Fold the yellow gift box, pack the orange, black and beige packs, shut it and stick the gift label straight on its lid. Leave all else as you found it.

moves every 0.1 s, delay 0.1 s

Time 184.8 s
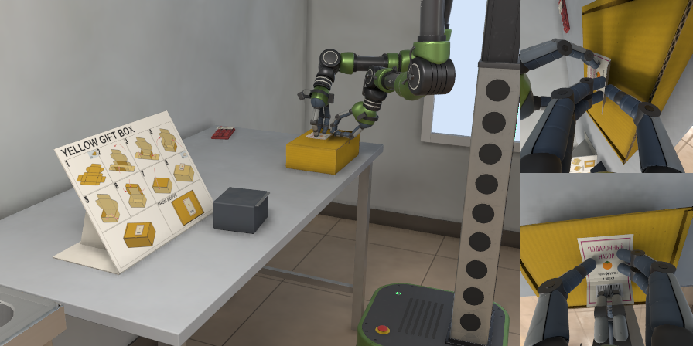C518 R548633767498600501543500590029t500477645i512523647m488523646e642569779 L562631760428560534554580474000t500505644i512492646m488491646e611568663

hold
hold
Rt500498501
Rm500501501
Rt500503499i500497499m500498500 L501499500501500500500i500504498
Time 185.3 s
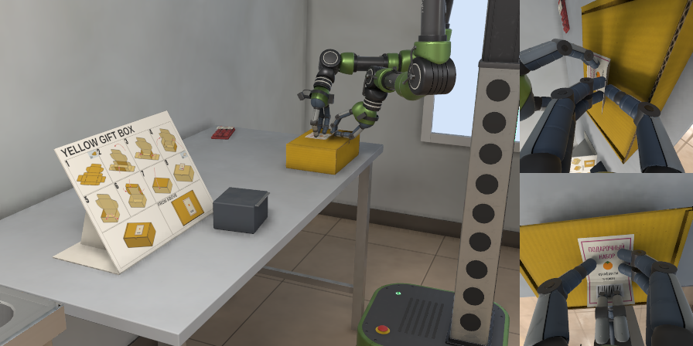C518 R548633767498600502543499590029t500477645i512524646m488524646e642569779 L562631760428560534554580474000t500505644i512492646m488491646e611568663

Rt500506498i500494498m500495499 L500498500505496497500t500498499i500502500m500501500
R502510501t500509497i500491498m500493499 L499498500511492495500t500501500i500499500m500499500
Rt500512497i500491498m500490499 L498497499515487493500t500502500i500498500m500498500
Rt500510497i500493498m500489499 L498497498517486492500t500504500i500496500m500497500
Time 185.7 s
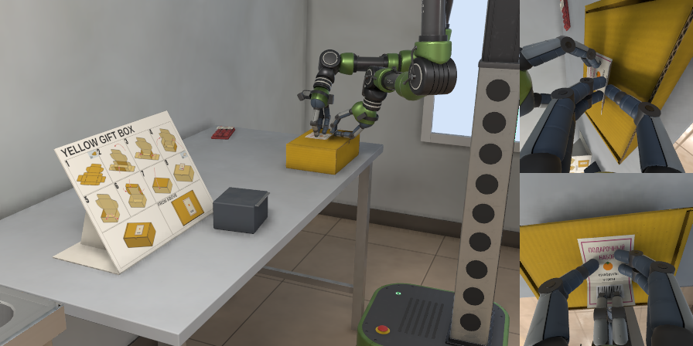C518 R548633767498600501543499590020t500483643i512518645m488523644e642569779 L562631760428560534558579482000t500506644i512492646m488490647e612568662

Rt500503499i500497499m500492500 L497497497518485491500t500504500i500495500m500496500
Rt500497501i500502501m500494501 L496497496519485491500t500514500i500489500m500489500
Rt500487505i500510503m500503504 L496497495519484491500t500522500i500485500m500485500
Rt500486505i500511504m500503505 L497497494518485492500t500523500i500487500m500488500
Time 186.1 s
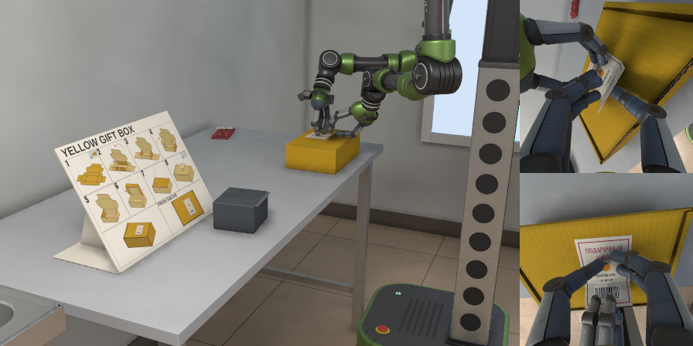C518 R548633768499600502543499590012t500488641i512514644m488521643e641569779 L561630759428560534566575507015t500515644i512484646m488483647e614567658

Rt500485505i500511504m500503505 L498498496514489494500t500519500
R500500500500500500500t500486504i500509503m500502504 L500500500500500500500t500514500
R500501501t500488503i500508502 Lt500512500
Rt500491502 Lt500511501
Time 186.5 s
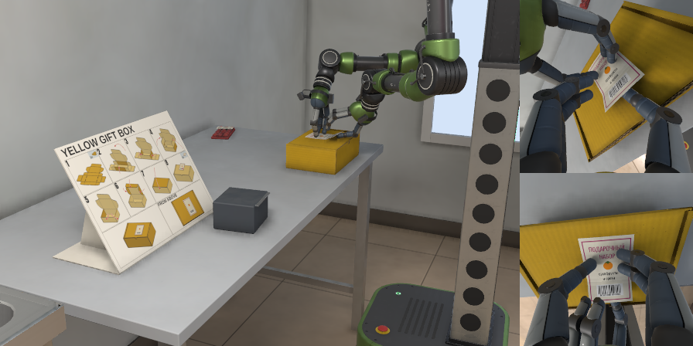C518 R547632767499600502543499590030t500476646i512524647m488523647e641569779 L560629758428560535568570522039t500529644i512474646m488474647e616566655

Ri500503500
Ri500500499 Lt500510502
Rt500497500i500498499m500503501 Lt500510503
R501505501m500504501 L500501499502498499500
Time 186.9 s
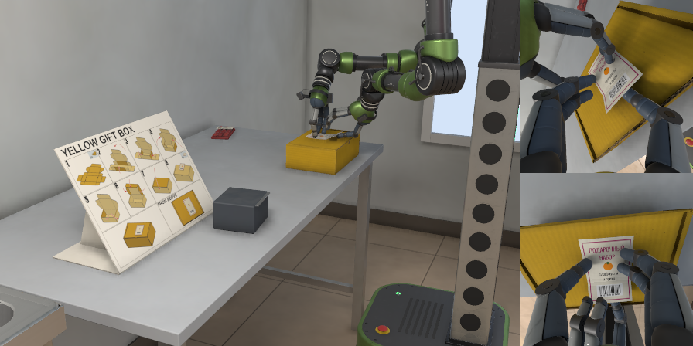C518 R547632767499600502543499590037t500471647i512527647m488523648e641569779 L560629758428560534568571518039t500529643i512473646m488473647e615567656

R501507501t500499499 L497499496506495497500t500510503
R502509501t500501499m500505500 L496500494510491494500t500509503
R502511501i500499500 L497501493514488493500
R502511501i500498499m500502500 L500504493516486492500t500505502
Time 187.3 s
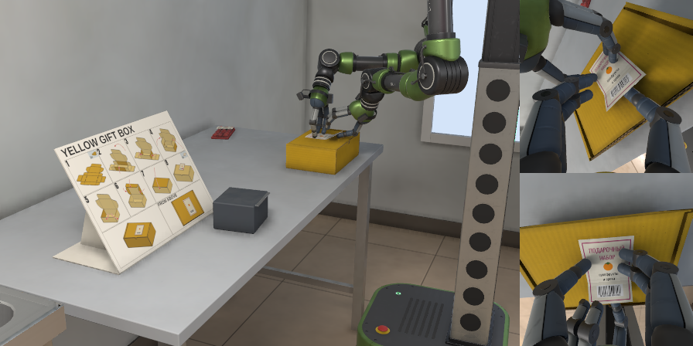C518 R547633767498600502543499590038t500470646i512526647m488523647e641569779 L560628757428560535569567527042t500533646i512473646m488473647e616566654

R502511501t500508498i500494498m500497499 L501506493517485491500t500503501
Rt500515496i500488497m500491498 L503506493517485491500t500502501
Rt500523493i500483496m500484496 L503507492517485491500t500501500
Rt500522492i500485495m500481495 L504507492518485491500t500501500
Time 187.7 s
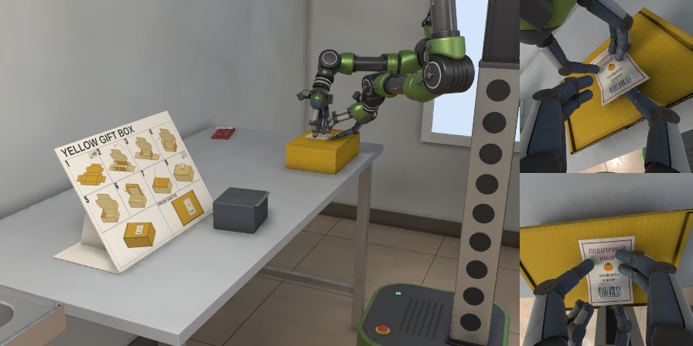C518 R547633767498600502543499590026t500478643i512518645m488523645e641569779 L560629756428560535568553550043t500533647i512473646m488473647e618565651

R502509500t500511496i500493498m500488498 L505507492518485491500t500499500
Rt500484506i500515505m500512505 L506506492518485491500t500499500
Ri500521507m500520508 L506506491518485491500t500498499
Rt500482507i500524507m500523508 L507506492518485491500t500497499
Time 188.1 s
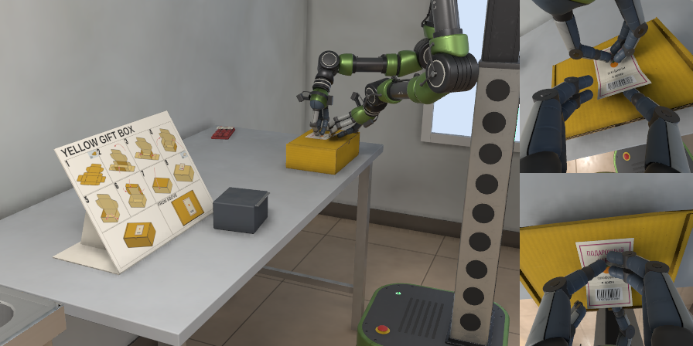C518 R547634767498600502543499590005t500489640i512511642m488511642e641569779 L561631754428560535562535570043t500533647i512473646m488473647e620563647

R503508500t500484505i500521505m500522506 L506506494518486491500t500496499
Rt500486504i500519504m500521505 L505504498514489493500
Rt500487503m500520504 L503503500509493496500
Rt500488503i500515503m500520504 L501501501
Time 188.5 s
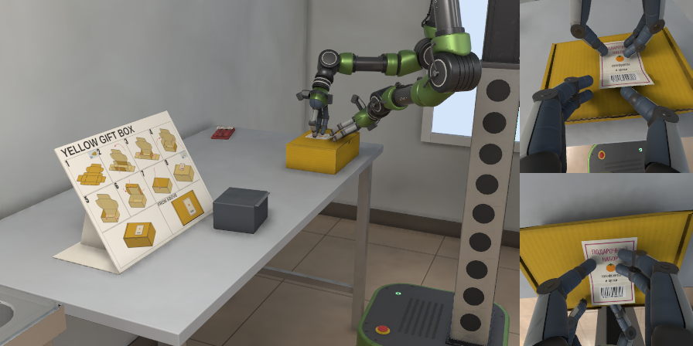C518 R546633766498600502543500590029t500476645i512525646m488520645e641569779 L563632751428560535553515583039t500529646i512473646m488473647e620562643

Rm500521504
Ri500511503
hold
Ri500507503
